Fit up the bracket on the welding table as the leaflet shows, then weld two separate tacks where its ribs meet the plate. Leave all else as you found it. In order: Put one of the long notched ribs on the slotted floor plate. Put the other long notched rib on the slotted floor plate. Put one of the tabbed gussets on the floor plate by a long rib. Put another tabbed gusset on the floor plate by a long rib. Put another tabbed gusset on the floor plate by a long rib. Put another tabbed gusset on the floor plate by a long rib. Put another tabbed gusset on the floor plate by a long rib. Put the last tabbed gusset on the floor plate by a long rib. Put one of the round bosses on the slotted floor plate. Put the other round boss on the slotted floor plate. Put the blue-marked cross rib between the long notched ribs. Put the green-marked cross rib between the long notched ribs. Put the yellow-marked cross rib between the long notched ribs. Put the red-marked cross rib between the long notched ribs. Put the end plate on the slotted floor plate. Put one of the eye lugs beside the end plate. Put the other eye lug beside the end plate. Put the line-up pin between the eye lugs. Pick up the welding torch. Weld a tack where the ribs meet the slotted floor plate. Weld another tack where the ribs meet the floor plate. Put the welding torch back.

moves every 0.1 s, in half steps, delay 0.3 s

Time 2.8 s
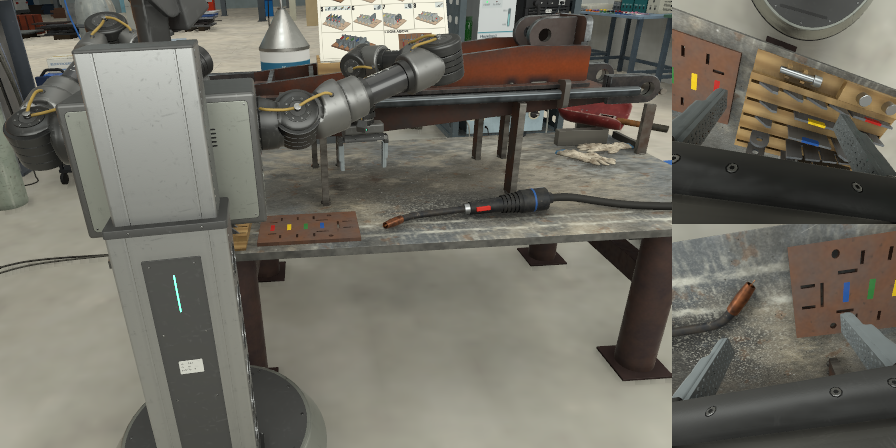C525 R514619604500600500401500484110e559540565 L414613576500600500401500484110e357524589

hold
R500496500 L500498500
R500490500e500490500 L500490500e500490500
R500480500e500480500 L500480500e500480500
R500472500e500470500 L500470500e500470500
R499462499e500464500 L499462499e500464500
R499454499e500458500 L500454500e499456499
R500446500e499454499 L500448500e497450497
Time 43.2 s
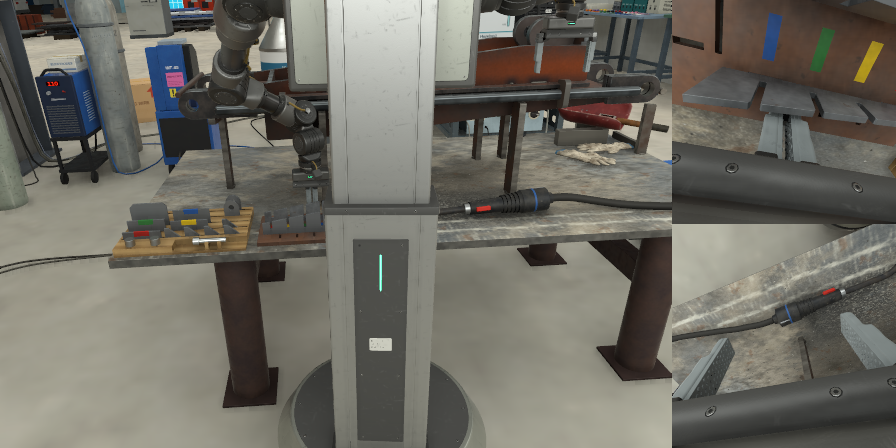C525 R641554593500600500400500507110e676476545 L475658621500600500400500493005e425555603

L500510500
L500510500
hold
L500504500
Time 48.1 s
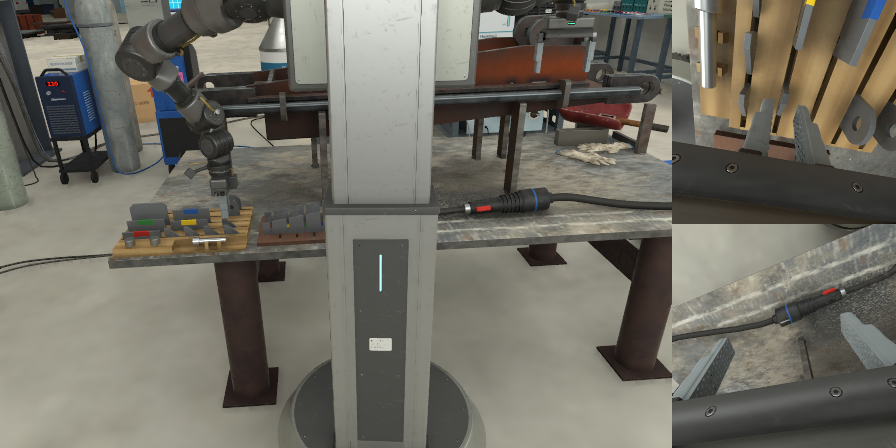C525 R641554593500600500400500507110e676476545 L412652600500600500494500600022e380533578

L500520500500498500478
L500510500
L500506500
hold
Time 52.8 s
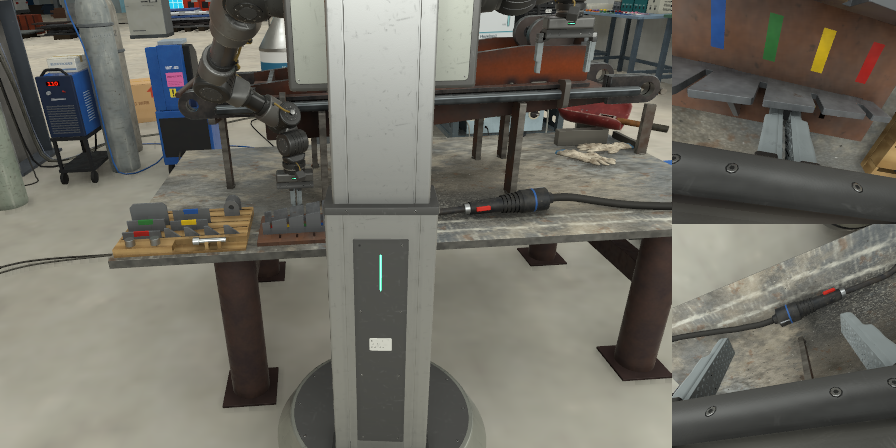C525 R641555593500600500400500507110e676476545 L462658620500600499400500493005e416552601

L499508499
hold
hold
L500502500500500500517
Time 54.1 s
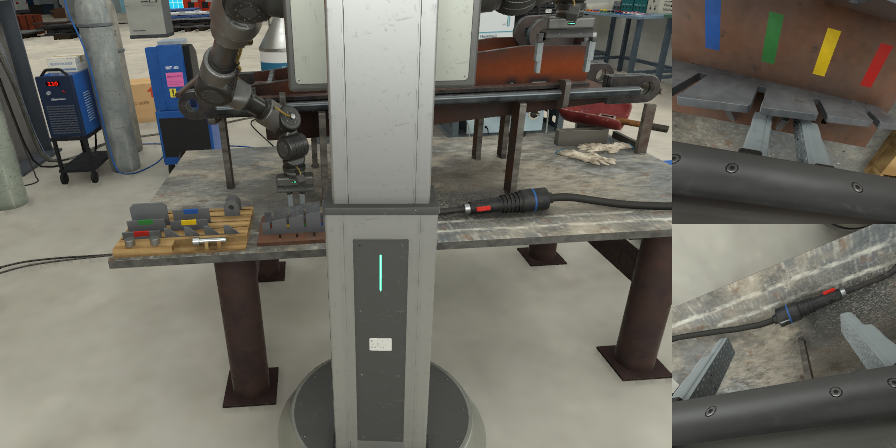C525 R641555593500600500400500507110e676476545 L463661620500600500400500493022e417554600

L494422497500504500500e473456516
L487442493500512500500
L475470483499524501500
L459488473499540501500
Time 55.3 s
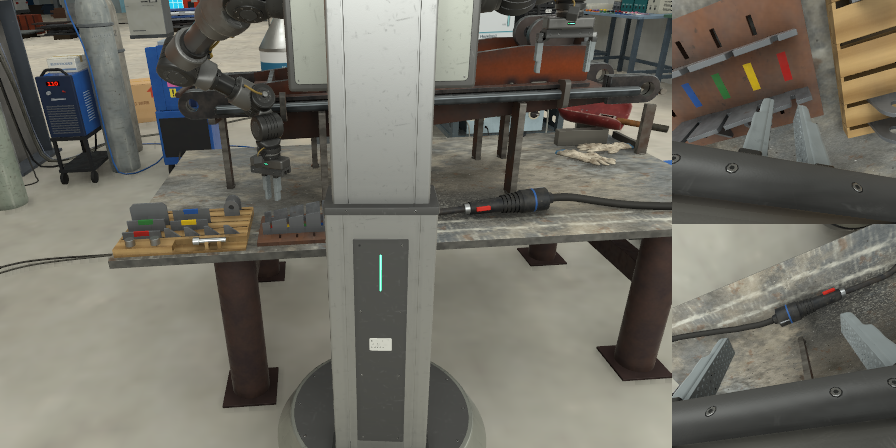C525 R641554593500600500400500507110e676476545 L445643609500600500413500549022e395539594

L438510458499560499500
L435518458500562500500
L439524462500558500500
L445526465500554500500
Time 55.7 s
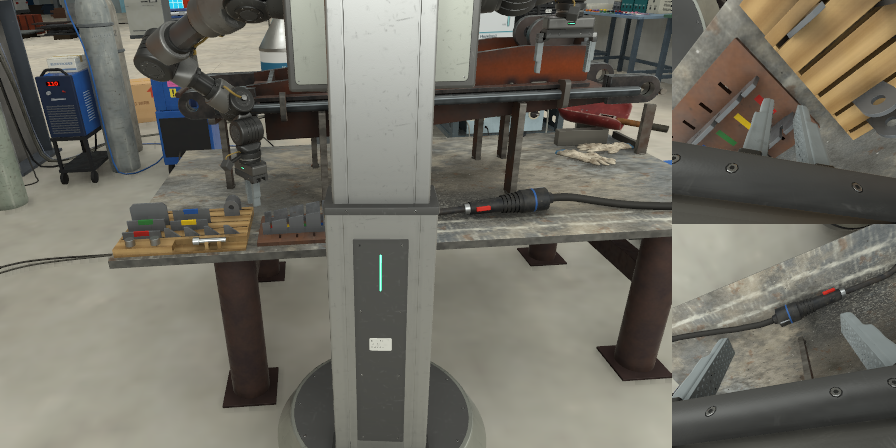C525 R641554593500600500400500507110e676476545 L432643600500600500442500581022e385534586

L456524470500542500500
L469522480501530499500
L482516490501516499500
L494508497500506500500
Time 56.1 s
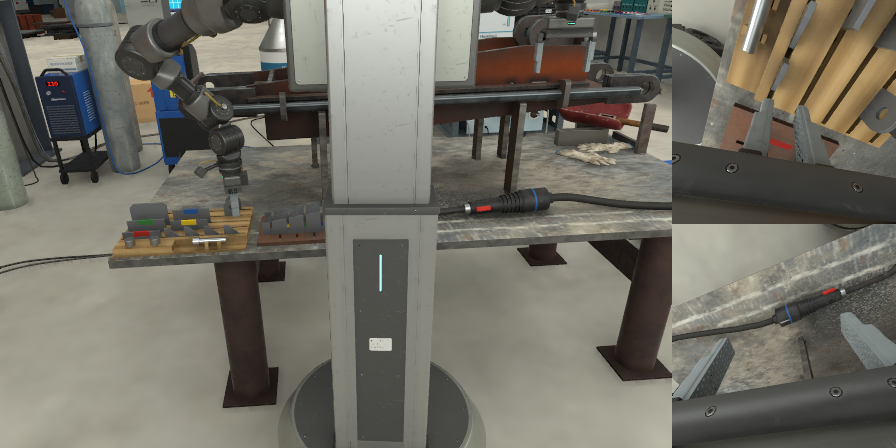C525 R641554593500600500400500507110e676476545 L419648592500600499479500598022e379532578

hold
hold
hold
L501510499e504502507
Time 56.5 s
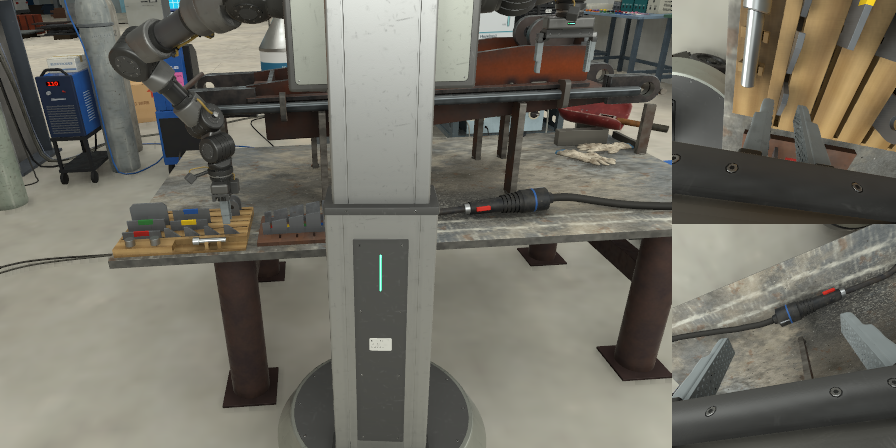C525 R641554593500600500400500507110e676476545 L415651590500600500493500600022e377532575

L501520499
L501530499
L500532500
L500528500
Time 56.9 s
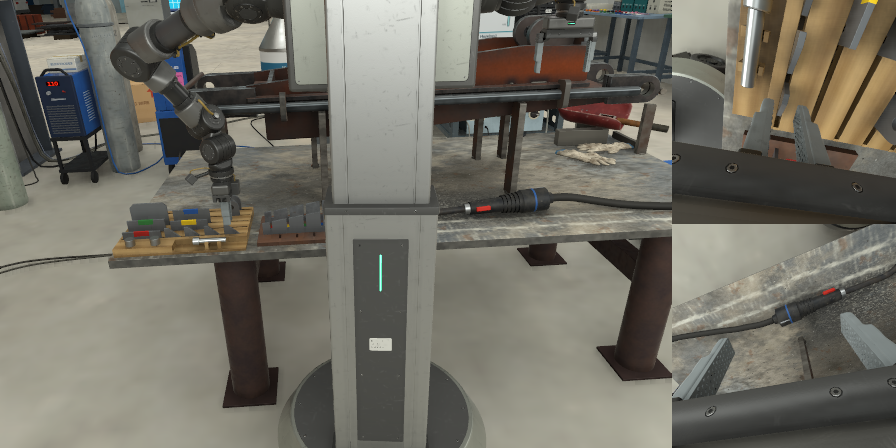C525 R641554593500600500400500507110e676476545 L415652589500600500493500600022e378533576

L500520500501500501478
L501512499
L500506500
L500502500
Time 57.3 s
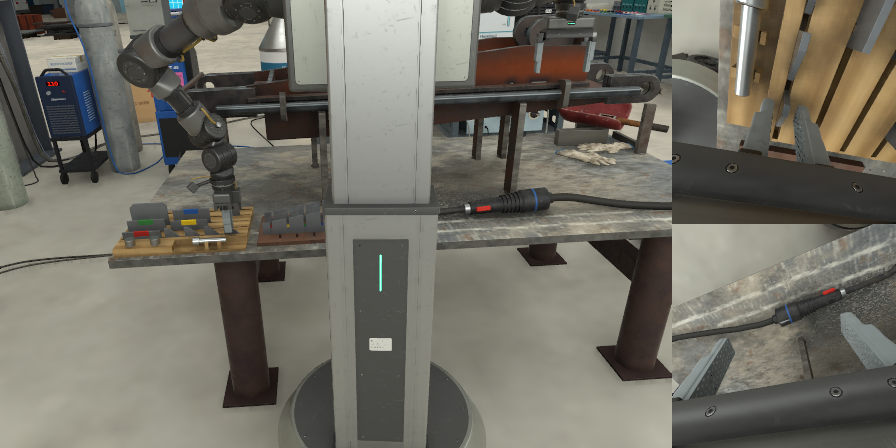C525 R641554593500600500400500507110e676476545 L415658590500600500493500600022e381537577

hold
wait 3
L500486500
L500468500
L500440503501496499500
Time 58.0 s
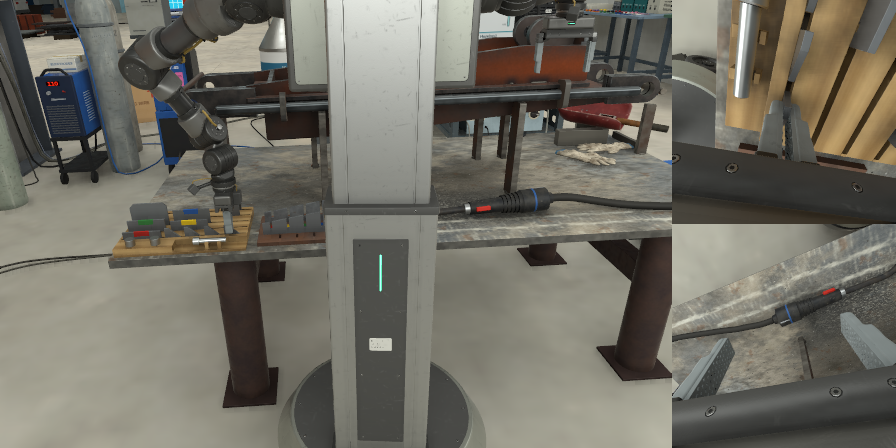C525 R641555593500600500400500507110e676476545 L416659589499600500493500600005e381538577

L506420506501492499500
L517428514499480499500
L527450524497466500500e503478520
L535474532497454500500e517496534
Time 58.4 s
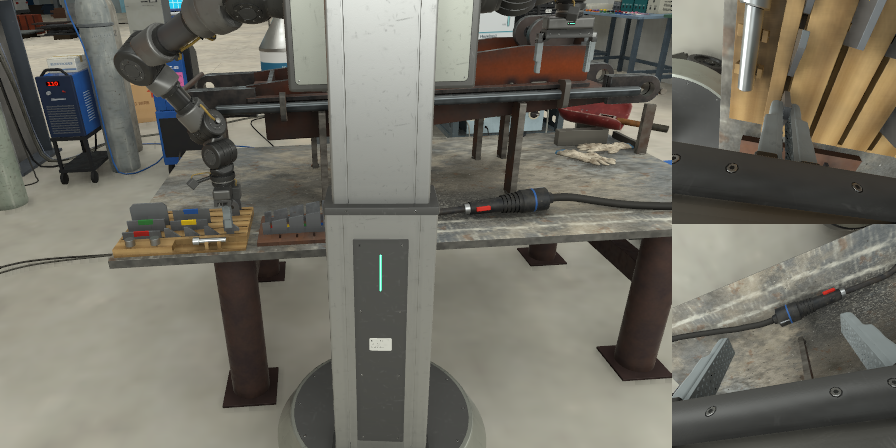C525 R641555593500600500400500507110e676476545 L415653590500600501492499600005e378534576

L540492537500448500500
L542500540500444500500
L542500540500444500500
L542500540499444501500
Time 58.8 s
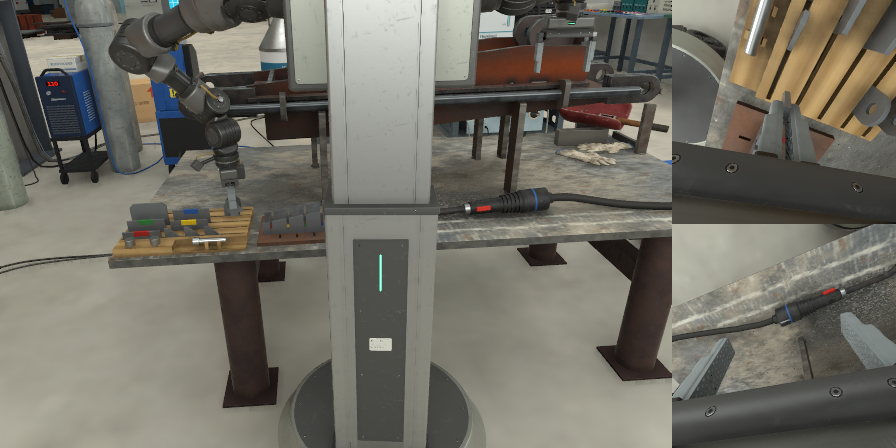C525 R641554593500600500400500507110e676476545 L420642594500600500471500596005e378528578

L544500538500444500500
L544498541500444500500
L542500540500442500500e537514537
L542500540500442500500
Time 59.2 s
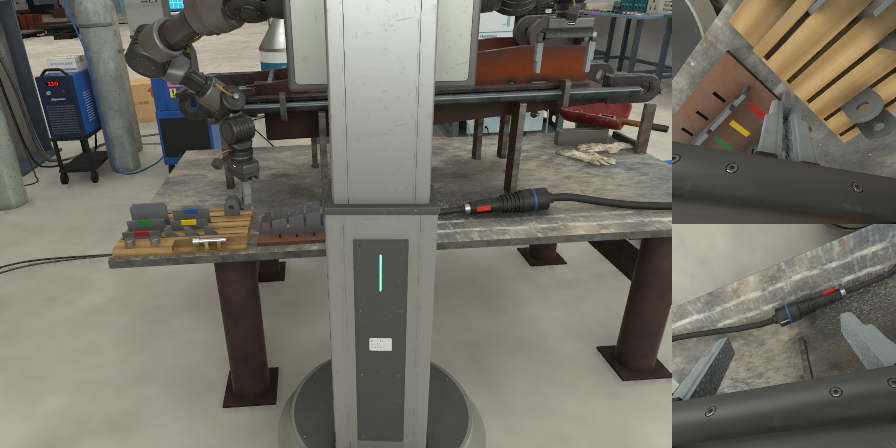C525 R641554593500600500400500507110e676476545 L429642602500600500436500577005e384533585

L542498540500444500500
L542498540500444500500
L542500537500446500500
L538502532500452500500
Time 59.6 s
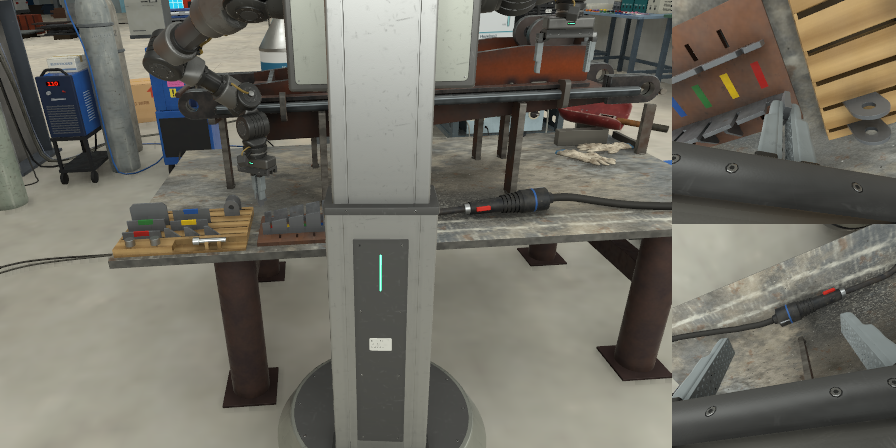C525 R641555593500600500400500507110e676476545 L438642610500600500411500545005e391536592

L531504528500460500500
L520522520500472500500
L511542511500482500500
L506558500e524530499
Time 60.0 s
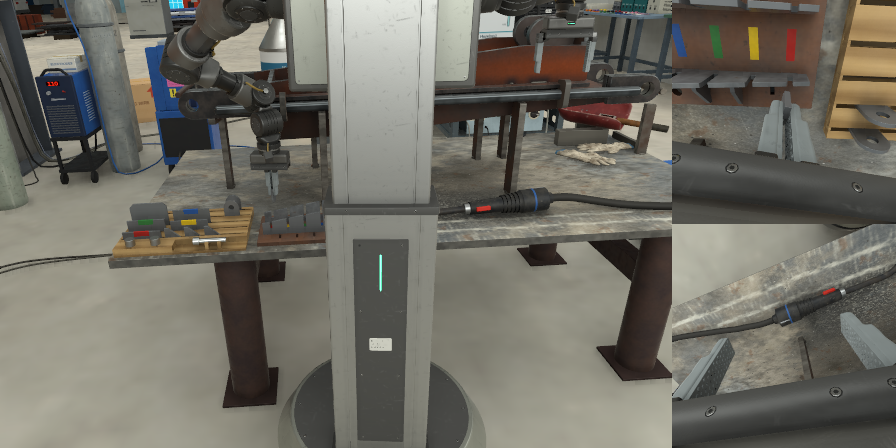C525 R641555593500600500400500507110e676476545 L447642618500600499400500509005e399540597

L501560496e523528497
L500548494
L500530494
L501514496
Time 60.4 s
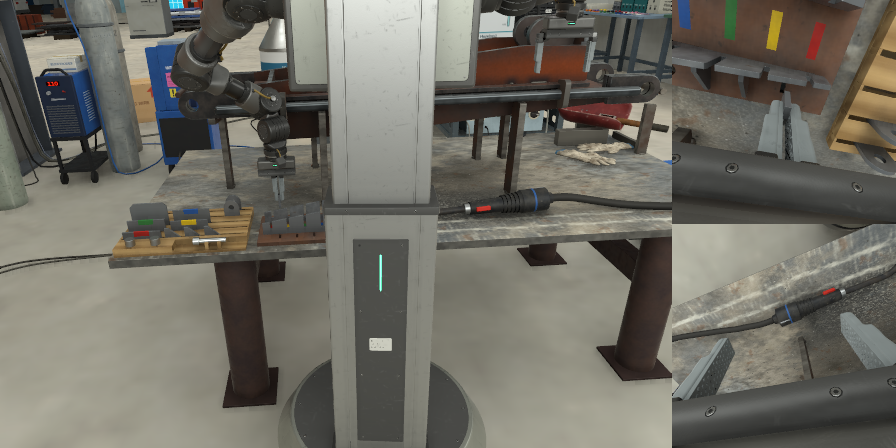C525 R641555593500600500400500507110e676476545 L450648621500600499400500494005e404545598

L499504499
L499500501
hold
hold
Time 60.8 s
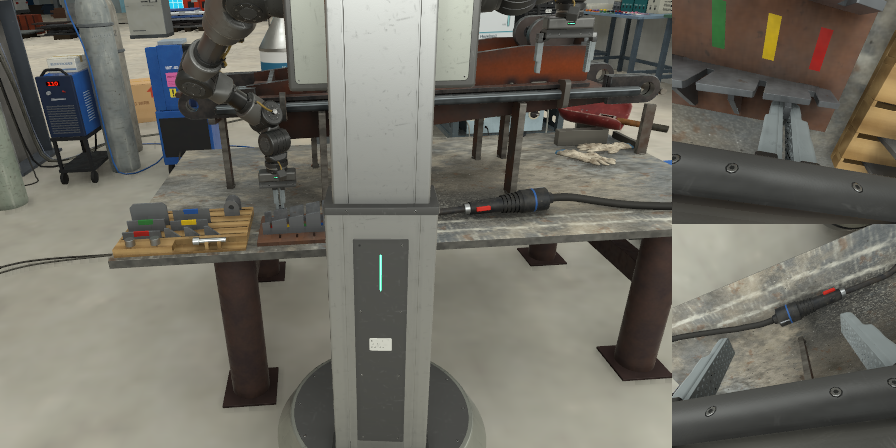C525 R641555593500600500400500507110e676476545 L450657619500600499400500494005e407548597

L500500500
L503502500501498501500
L503506500
L503508500
L500510500
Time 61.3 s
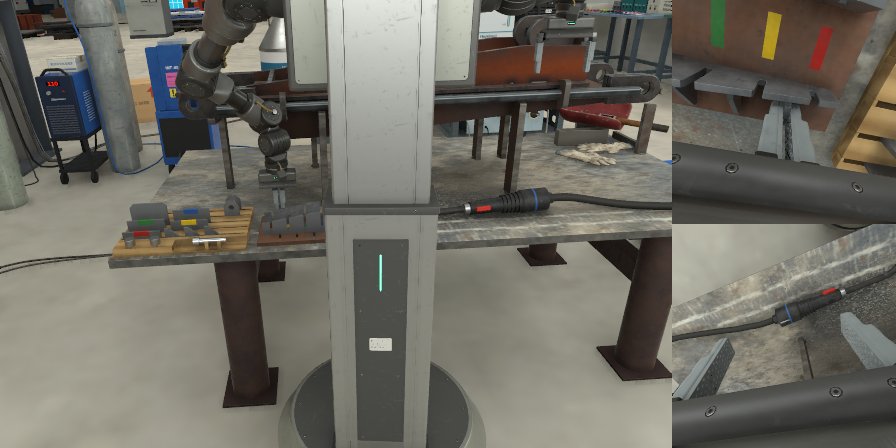C525 R641555593500600500400500507110e676476545 L450657619500600499400500494005e407549597

L500512500
L500512500
L500512500500500500500
L500508500
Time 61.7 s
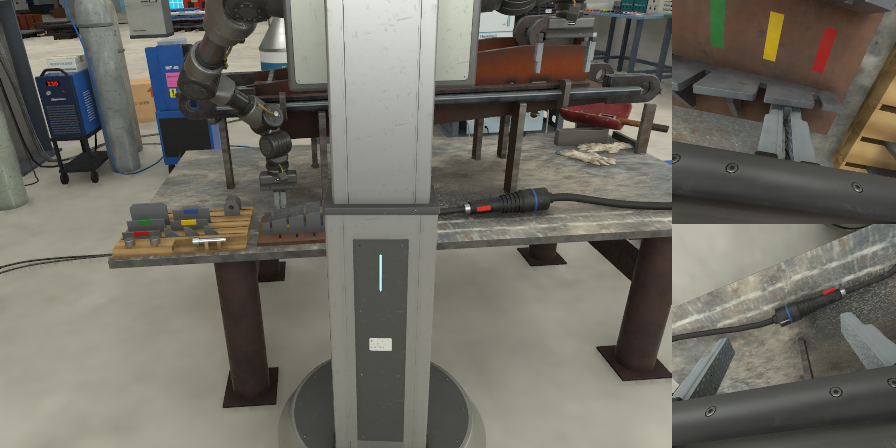C525 R641554593500600500400500507110e676476545 L450659619500600500400500493005e408550597

hold
hold
L500500500
hold
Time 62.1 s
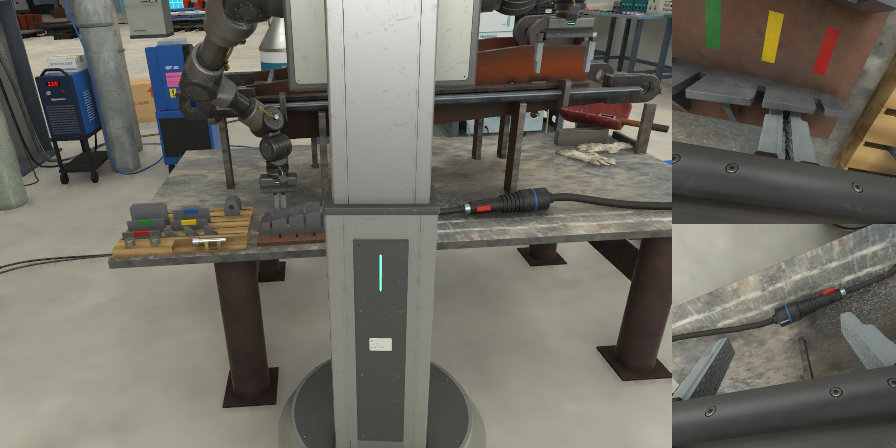C525 R641554593500600500400500507110e676476545 L450661619500600500400500493005e409551597

hold
hold
L500500500500500500517
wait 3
L500494500
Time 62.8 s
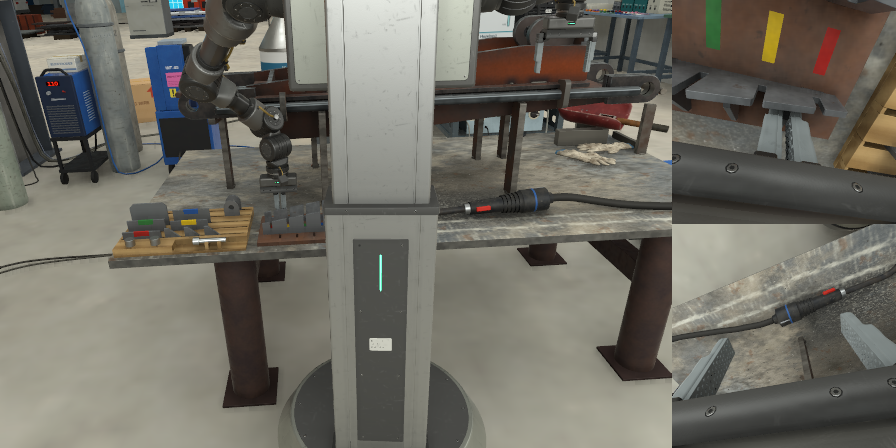C525 R641555593500600500400500507110e676476545 L450661619500600500400500493013e409551597

L500480500
L500460500
L500436500
L494428497500504500500
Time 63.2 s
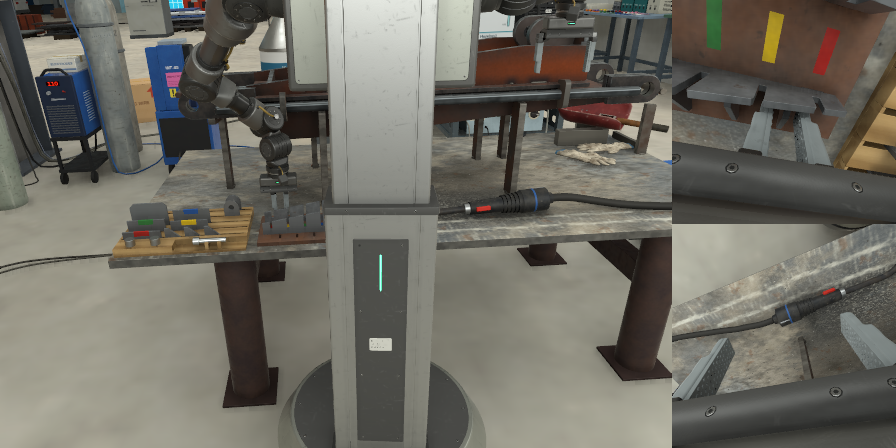C525 R641555593500600500400500507110e676476545 L450660619500600500400500493022e408551597

L486444492500512500500
L472470480499524501500
L456488473497540500500
L445498465499552499500e455472475
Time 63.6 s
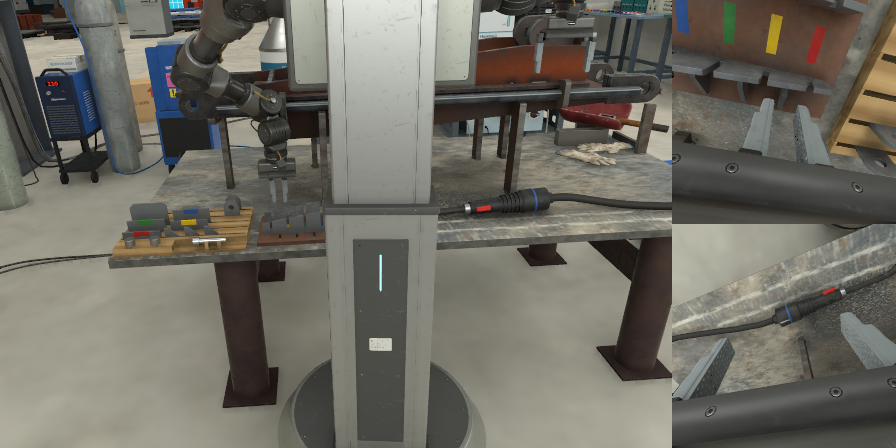C525 R641555593500600500400500507110e676476545 L449647619500600500400500495022e403545598

L438500460500558500500
L435500458500560500500
L435500458500560500500
L432500458500560500500
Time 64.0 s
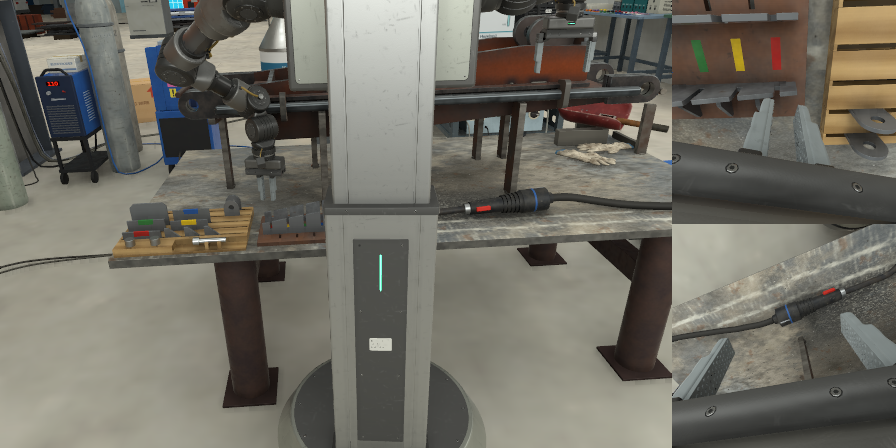C525 R641555593500600500400500507110e676476545 L442645614500600499402500519022e396540594

L435500460500558500500
L433500459500560500500
L436500459500560500500
L435502458500560500500
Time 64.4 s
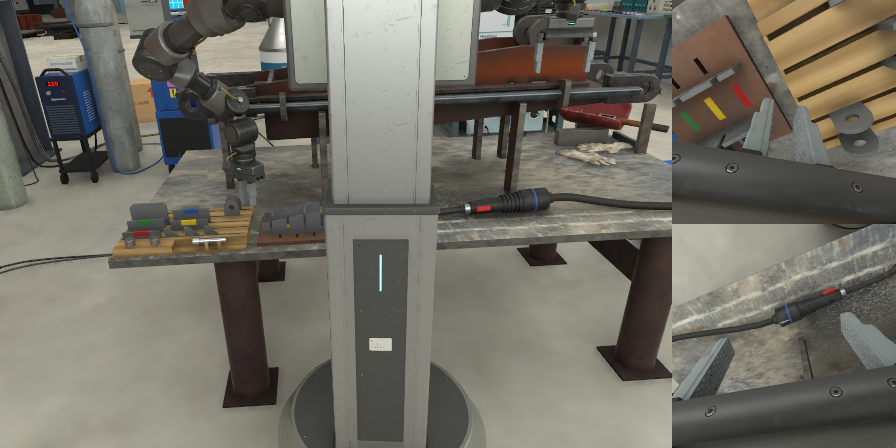C525 R641555593500600500400500507110e676476545 L429645606500600500419500558022e386535586

L435506458499560499500e469474463
L438512460499558499500
L442520465500552500500
L452524469500544500500
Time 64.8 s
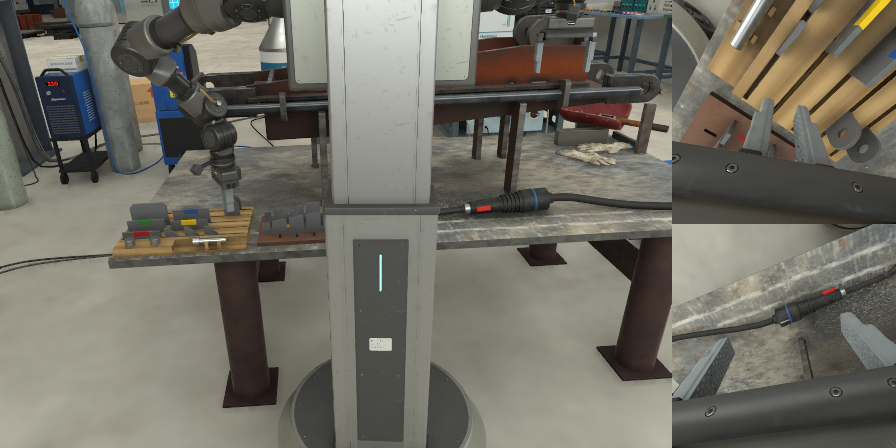C525 R641555593500600500400500507110e676476545 L413645596499600500455500589022e378530577

L469522477501530499500
L482516487501518499500
hold
hold
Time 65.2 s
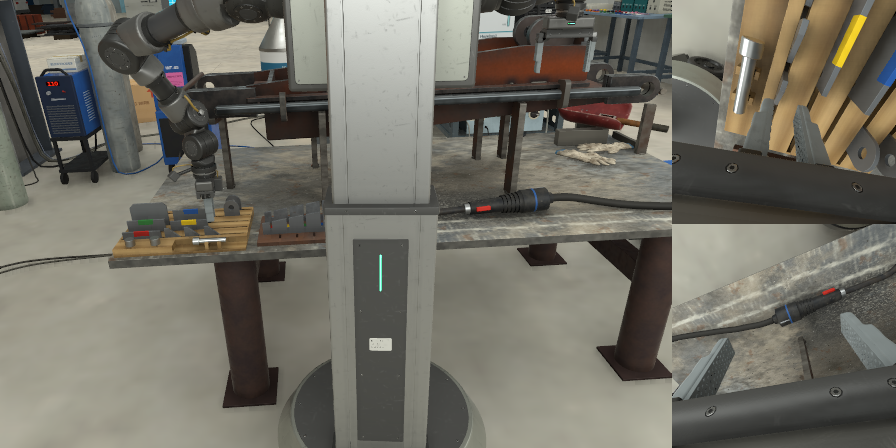C525 R641554593500600500400500507110e676476545 L402649590500600499488501599022e374527571

hold
hold
L501510501
L501520501
L501530501500500503500
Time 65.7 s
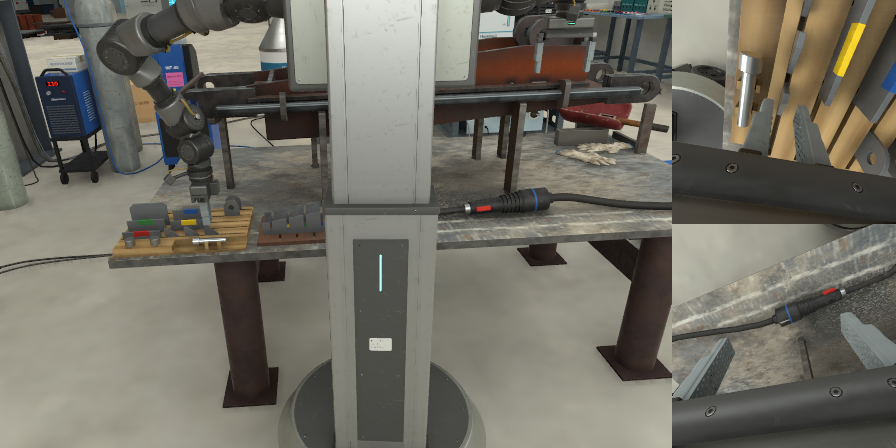C525 R641555593500600500400500507110e676476545 L401651589500600500493500600022e373528570

L501532501
L501530499
L501520499500500500478
L500512500
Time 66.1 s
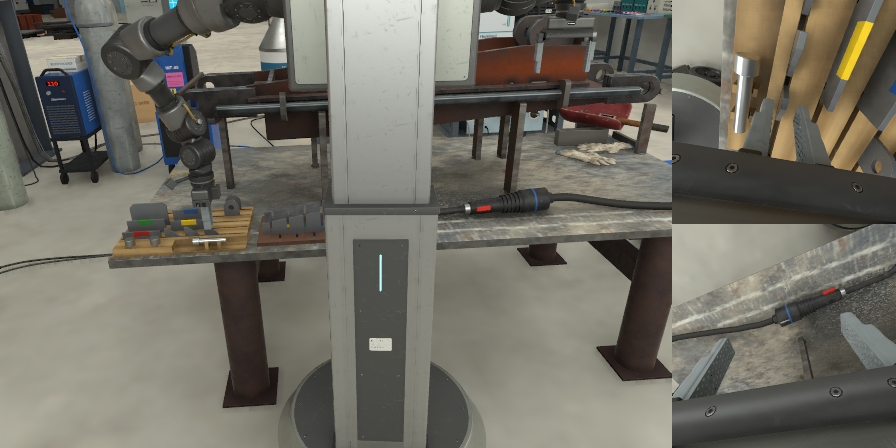C525 R641554593500600500400500507110e676476545 L401655589499600500493500600022e375530571

L499506501
hold
hold
hold
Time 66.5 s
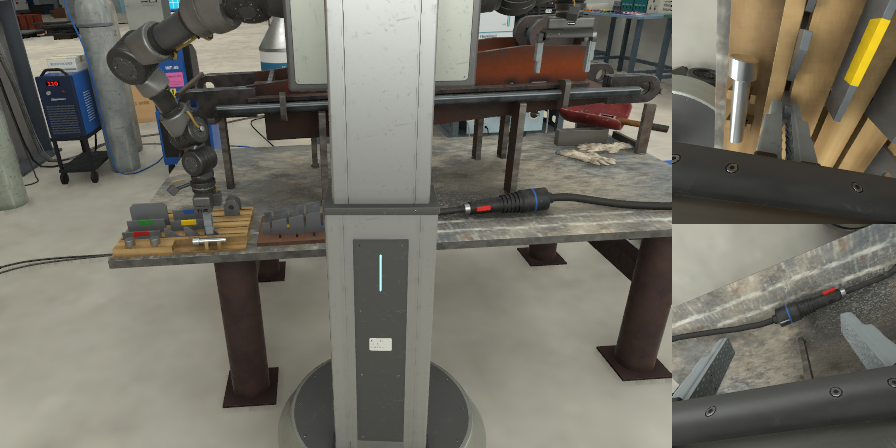C525 R641554593500600500400500507110e676476545 L401659589499600500493500600006e377534572

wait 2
L500484500
L500462500
L503430500500504500500e475448486
L513412501500508500500e472440483
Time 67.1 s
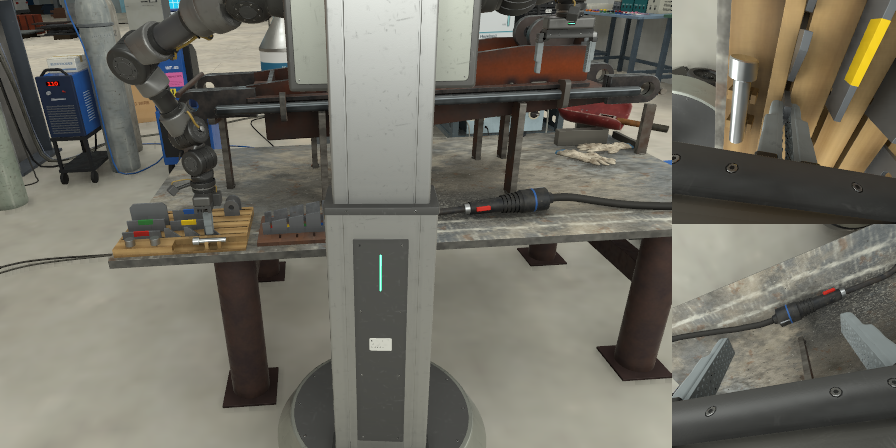C525 R641555593500600500400500507110e676476545 L401659589499600500493500600005e377534572

L534422500500520500500e483456494
L558450501499534499500
L579476503499548499500
L595492504500556500500
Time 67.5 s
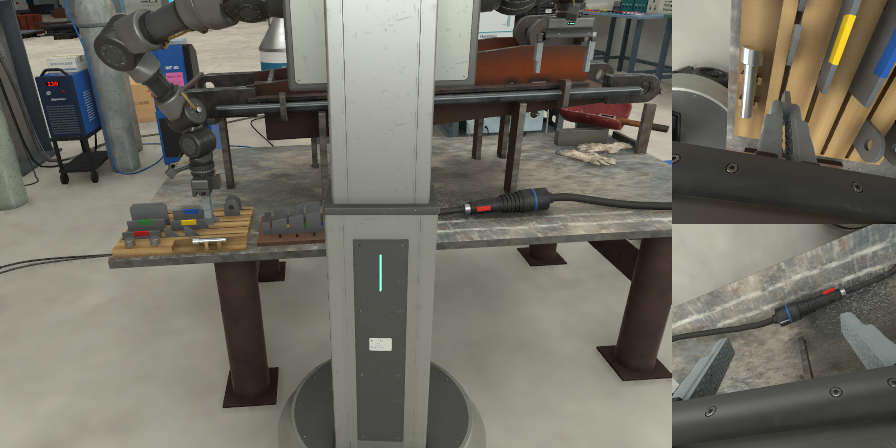C525 R641554593500600500400500507110e676476545 L402647589499600500496500600005e372525570

L602500503500560500500
L603500504500560500500
L602498503500558500500e561532572
L600498501500560500500e571530576
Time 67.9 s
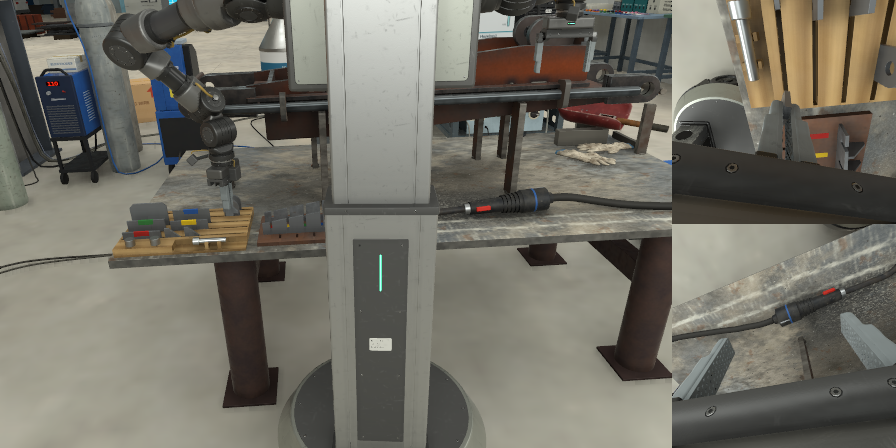C525 R641554593500600500400500507110e676476545 L420640589499600500532500595005e375525575

L600500501500560500500
L602500503500560500500
L602500503500560500500
L602500503500560500500
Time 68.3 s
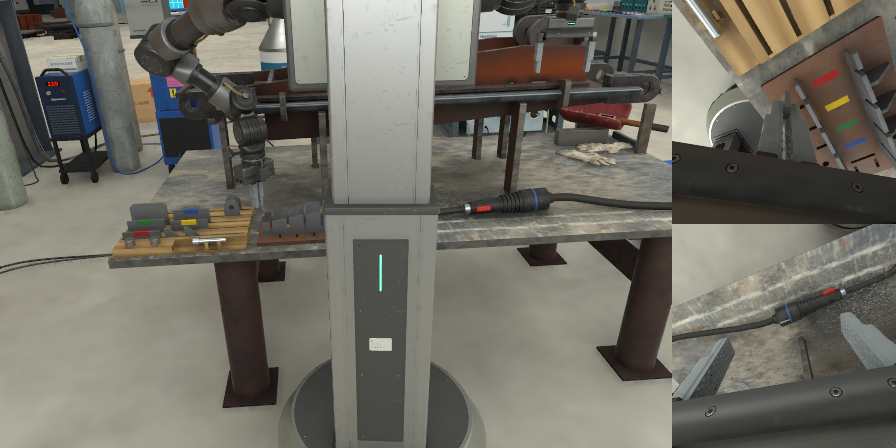C525 R641554593500600500400500507110e676476545 L441640589500600500568500573005e387532590

L600500501500560500500e608522562
L595500501500556500500e609516555
L575500501500544500500
L557502503500534500500
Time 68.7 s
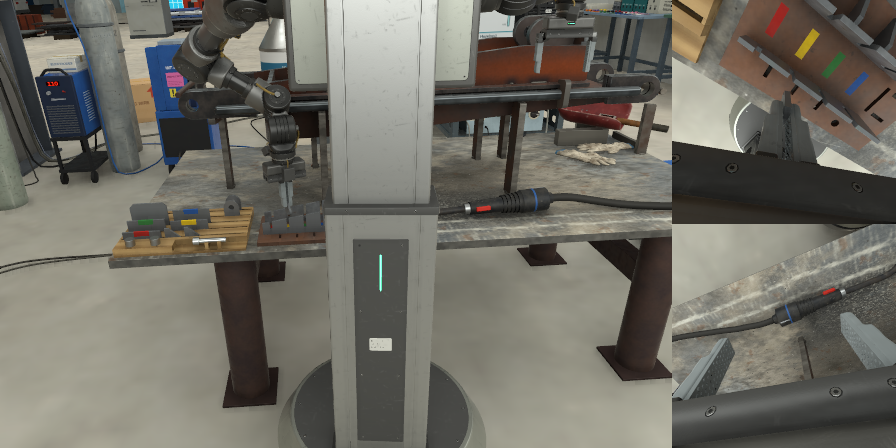C525 R641554593500600500400500507110e676476545 L459640590500600501590500543005e406539603

L531522500500520500500
L511544500
L501564501
L500570506
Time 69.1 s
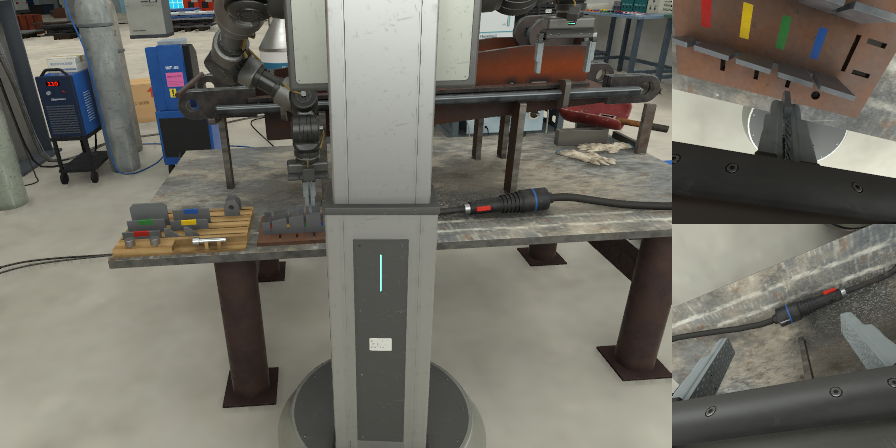C525 R641555593500600500400500507110e676476545 L476641590500600501600500508005e424542612

L500556506
L499536504
L500516503
hold
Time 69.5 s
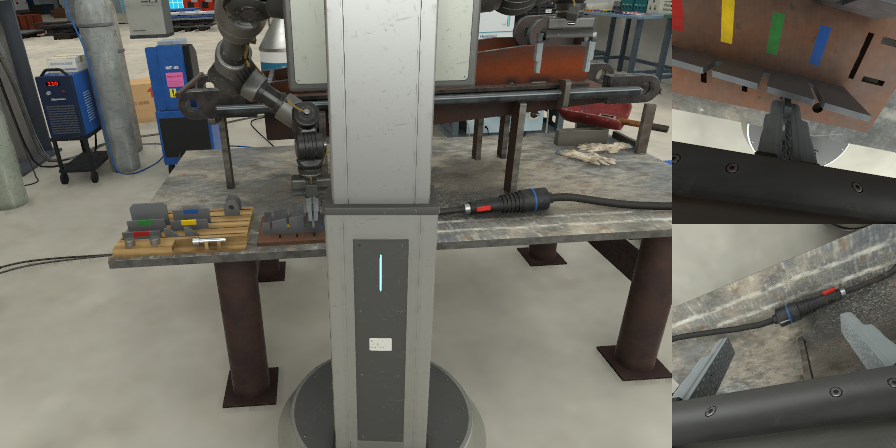C525 R641554593500600500400500507110e676476545 L477654591500600500600500507005e427549608

hold
L500500500500502500500
L501502499
L501504499
L500508497
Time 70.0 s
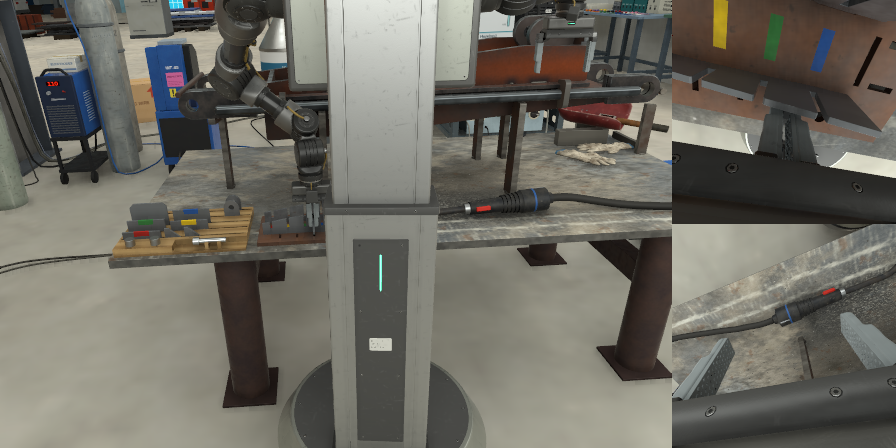C525 R641554593500600500400500507110e676476545 L477657591500600501600500507005e427551607

L499510499
L500510500
L500510500
L500510500
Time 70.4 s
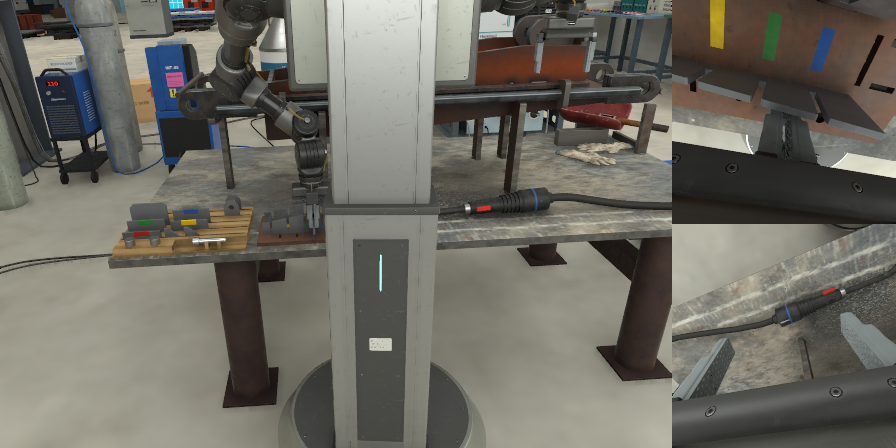C525 R641555593500600500400500507110e676476545 L477658591500600501600500506005e427552606

L500510500
hold
hold
L500502500500500500517
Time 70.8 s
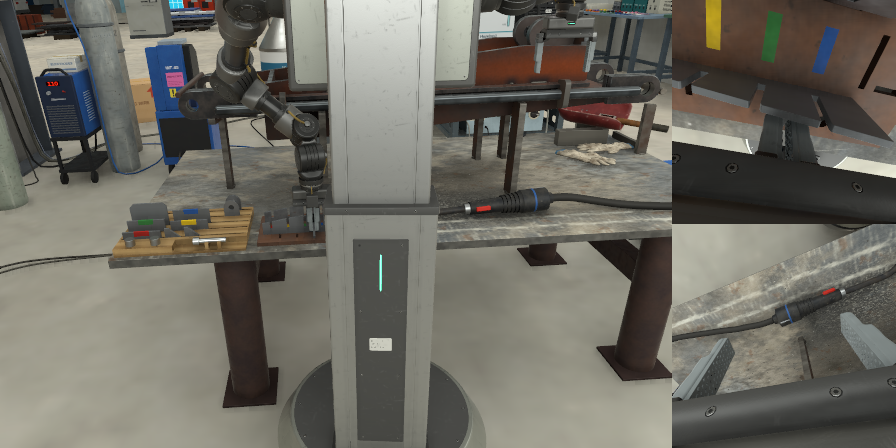C525 R641555593500600500400500507110e676476545 L477660591500600501600500506005e428553606

hold
hold
hold
hold
hold
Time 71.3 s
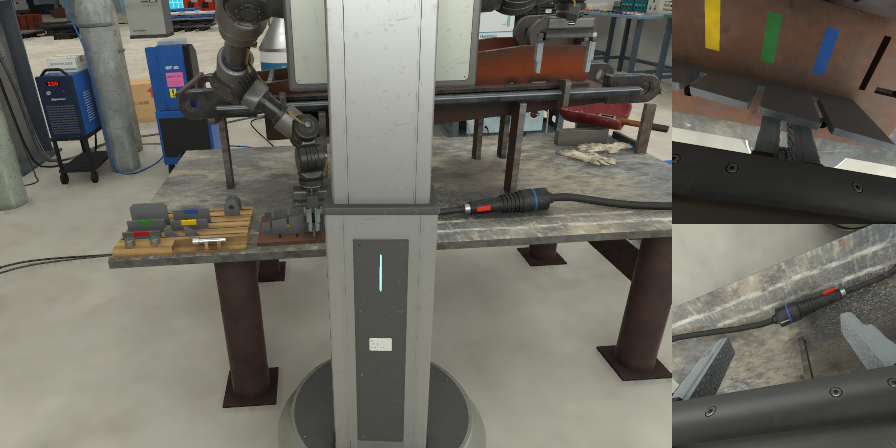C525 R641555593500600500400500507110e676476545 L477661591500600501600500506016e428554606

L499498499
L500484500
L500464500e496476516
L500434500e492460525
L493414499500496500500e484450527
L475422500500488500500
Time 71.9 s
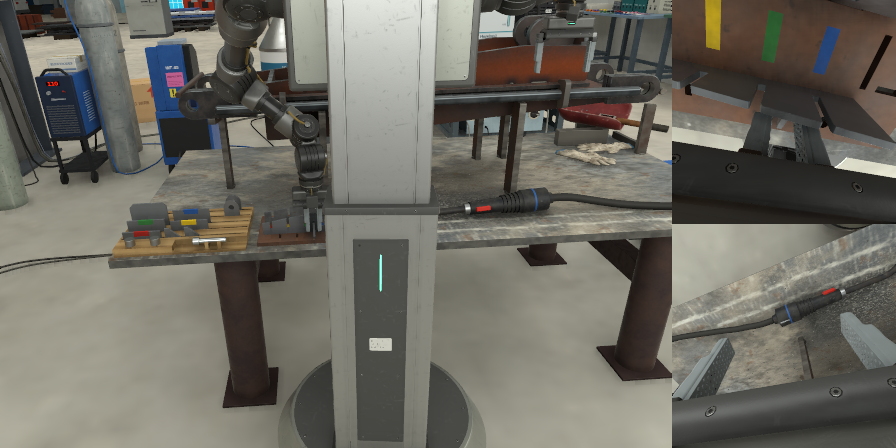C525 R641555593500600500400500507110e676476545 L477660591500600501600500506022e428553606

L451442499499476501500
L419468496499462501500
L400488496499450499500
L387500494499444499500
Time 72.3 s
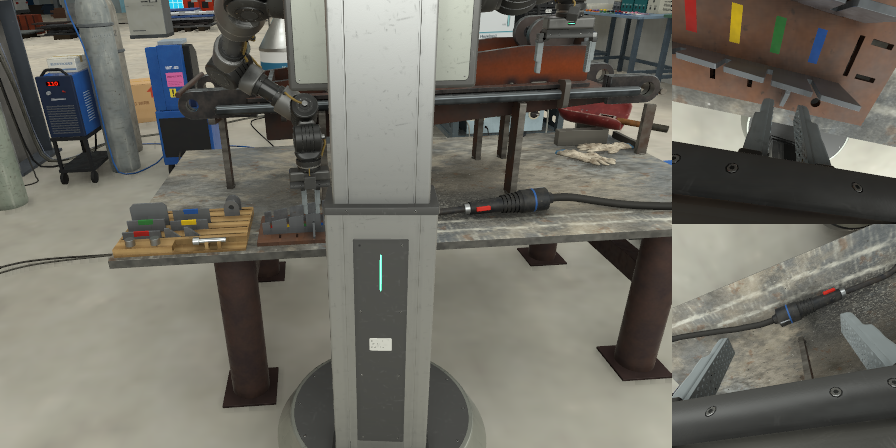C525 R641555593500600500400500507110e676476545 L476647591500600501600500508022e424544610

L384500494500442500500
L383500493500440500500e397462425
L384500494500442500500
L384500494500442500500
